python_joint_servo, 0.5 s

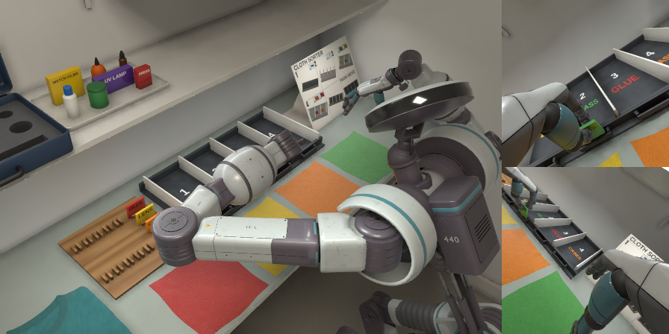R joints 31 63 35 130 82 -93 5, 522 -446 175, 0 -1 -100, 92 39 0, 119, tips 21 -14 152, 30 130 154, 6 130 155. L joints 116 42 -84 133 46 -95 90, 631 46 80, 5 0 -100, -100 -5 -5, 2, tips 22 -46 152, 30 -68 154, 6 -70 154. Torso joints 310. Base. Camera -192 963 1131, 53 -57 -63, -72 -69 2
right.servo_j([0.548, 1.101, 0.606, 2.276, 1.432, -1.631, 0.091])
right.gripper.move(0.119)
right.move_thumb(0.021, -0.014, 0.152)
right.move_index(0.030, 0.130, 0.154)
right.move_middle(0.006, 0.130, 0.155)
left.servo_j([2.031, 0.727, -1.467, 2.317, 0.794, -1.663, 1.568])
left.gripper.move(0.002)
left.move_thumb(0.022, -0.046, 0.152)
left.move_index(0.030, -0.068, 0.154)
left.move_middle(0.006, -0.070, 0.154)
torso.move(0.310)
base.move(0.000, 0.000, 0.000)

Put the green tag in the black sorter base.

left.servo_j([2.021, 0.728, -1.472, 2.315, 0.781, -1.658, 1.569])
left.gripper.move(0.000)
left.move_thumb(0.024, -0.069, 0.143)
left.move_index(0.029, -0.053, 0.148)
left.move_middle(0.006, -0.062, 0.150)
